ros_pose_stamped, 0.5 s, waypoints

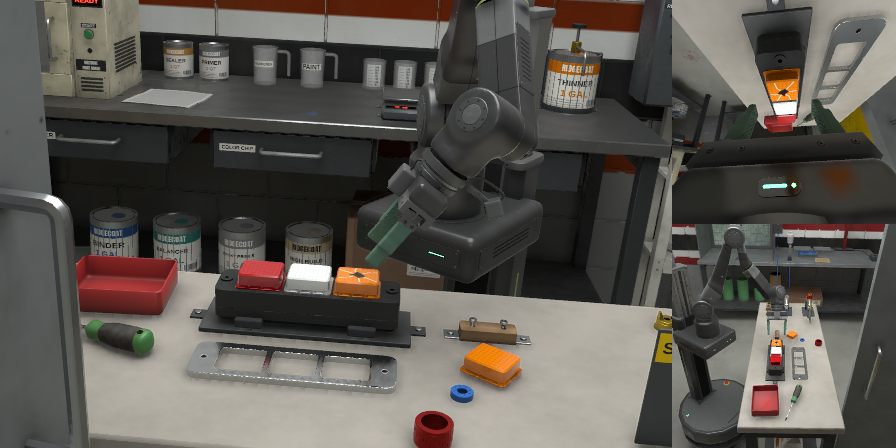R 477 134 132, 32 -48 -82, 83 56 0, 78. Base. Camera 1318 695 546, -75 -56 -36, -62 79 5
pose: {position: {x: 0.4770, y: 0.1338, z: 0.1323}, orientation: {x: 0.448, y: 0.841, z: -0.144, w: 0.266}}
gripper: {position: 0.0779}
base: {forward: 0.0000, left: 0.0000, turn_left: 0.000}

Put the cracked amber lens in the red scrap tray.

pose: {position: {x: 0.4906, y: 0.1143, z: 0.0873}, orientation: {x: 0.449, y: 0.841, z: -0.141, w: 0.265}}
base: {forward: 0.0000, left: 0.0001, turn_left: 0.000}
